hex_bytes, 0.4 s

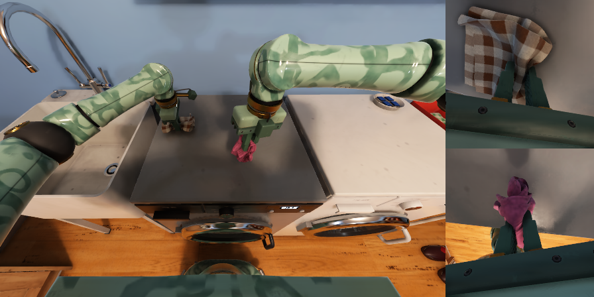R 71 320 263, -10 99 -3, 95 10 29, 10. L -181 415 445, 1 99 13, 6 13 -99, 16. Base. Head 0 52. Camera 1296, 0 78 62, 100 0 0

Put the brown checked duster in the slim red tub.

800800800800800800F2381D79B6F77E3802801EB4800800800800800
